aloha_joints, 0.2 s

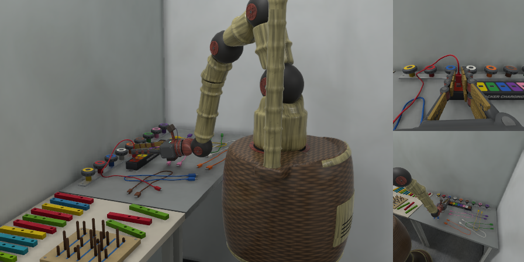R joints 25 22 91 52 143 67 6, 688 -132 75, 97 17 -17, 18 -98 5, 16. Torso joints 298. Base. Camera -567 1446 734, 51 -82 -28, -85 -53 0
[0.433, 0.381, 1.584, 0.903, 2.489, 1.178, 0.110, 0.12, 0.298, 0.000, 0.000, 0.000]

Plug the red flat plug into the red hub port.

[0.434, 0.396, 1.582, 0.894, 2.489, 1.177, 0.107, 0.00, 0.298, 0.000, 0.000, 0.000]
